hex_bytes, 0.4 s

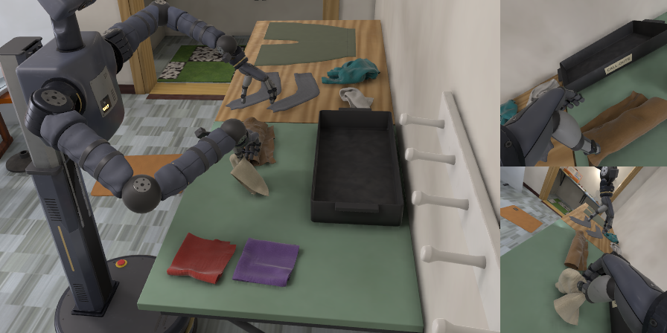R -78 895 1402, 4 98 18, 18 -18 97, 0, tips 18 48 121, 17 62 126, 3 54 124, -13 51 122, -28 54 109. L -24 867 1735, -1 98 -21, -99 2 15, 88, tips 15 5 124, 21 -98 125, 4 -98 125, -13 -99 121, -27 -97 106. Base. Camera 1019, -3 55 83, 100 6 0

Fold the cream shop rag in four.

8DA66383D6FC7F8802FFF800800800800800800800800800800800800800800800800800800800800800159800800800800800800800800800800800800800800800800800800
